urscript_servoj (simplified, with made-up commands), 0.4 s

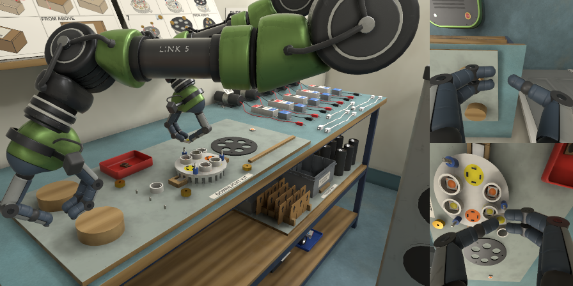R joints -26 25 48 6 -110 9, 477 -15 86, 4 1 -100, 95 29 4, 8, tips 0 -12 128, 12 13 131, -12 13 131. L joints 28 -19 107 -36 -68 -115, 313 414 134, 0 0 -100, 8 100 0, 18, tips 0 18 130, 12 -17 130, -12 -17 131. Torso joints 834. Base. Camera -129 582 425, 60 -71 -38, -76 -65 0
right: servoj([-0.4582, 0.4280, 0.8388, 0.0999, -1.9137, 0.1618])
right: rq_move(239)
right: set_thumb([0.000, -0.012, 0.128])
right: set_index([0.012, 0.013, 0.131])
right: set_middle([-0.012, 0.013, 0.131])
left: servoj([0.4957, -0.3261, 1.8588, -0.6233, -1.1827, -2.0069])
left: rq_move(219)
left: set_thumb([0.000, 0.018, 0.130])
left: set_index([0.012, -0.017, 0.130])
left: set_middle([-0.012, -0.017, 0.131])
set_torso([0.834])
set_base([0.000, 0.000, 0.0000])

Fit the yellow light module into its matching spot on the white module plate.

right: servoj([-0.6859, 0.3422, 0.9640, -0.3615, -1.8751, -0.5736])
right: rq_move(255)
right: set_thumb([0.000, -0.008, 0.126])
right: set_index([0.012, 0.008, 0.128])
right: set_middle([-0.012, 0.008, 0.129])
left: rq_move(220)
left: set_thumb([0.000, 0.018, 0.129])
set_base([0.000, 0.000, 0.0001])
